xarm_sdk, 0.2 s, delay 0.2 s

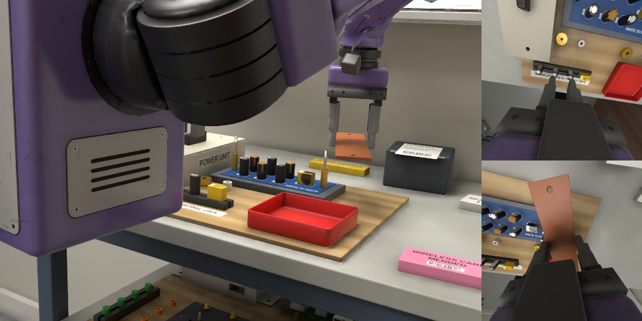R 598 -115 115, 1 0 -100, 48 -88 0, 53. L 417 95 126, 0 0 -100, 11 -99 0, 25. Base. Camera -258 -519 288, 78 58 -23, 61 -79 5
right.set_servo_cartesian([597.8, -115.0, 115.3, 179.8, -0.2, 28.5])
right.set_gripper_position(482)
left.set_servo_cartesian([417.5, 94.5, 125.6, -179.8, 0.1, 6.2])
left.set_gripper_position(229)
base.move(0.0, 0.0, 0.0)

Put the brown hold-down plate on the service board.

right.set_servo_cartesian([604.2, -157.3, 89.5, 179.5, -0.1, 7.0])
right.set_gripper_position(435)
left.set_servo_cartesian([417.2, 94.8, 125.3, -179.8, 0.1, 6.2])
base.move(0.2, 0.0, 0.0)
